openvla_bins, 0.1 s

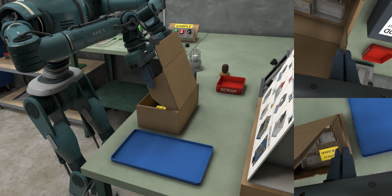R 15 -49 894, 37 88 29, -46 44 -77, 2. L 106 -146 1056, 52 83 20, 38 -43 82, 2. Base. Camera 549, -5 -89 -46

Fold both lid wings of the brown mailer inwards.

124 133 132 122 134 116 1 124 133 133 122 134 116 0 128 128 128
